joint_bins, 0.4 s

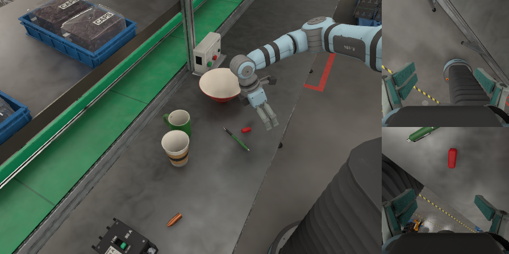R joints -13 71 96 82 -99 3, 199 -453 64, -36 17 -92, 0 -98 -19, 120. L joints 67 0 46 0 -113 0, 552 212 179, 0 0 -100, 0 -100 0, 120. Torso joints 420. Camera 561 79 746, -11 -64 -76, -96 26 -8

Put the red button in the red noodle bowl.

146 117 141 98 127 146 137 128 128 128 128 128 128 255 128
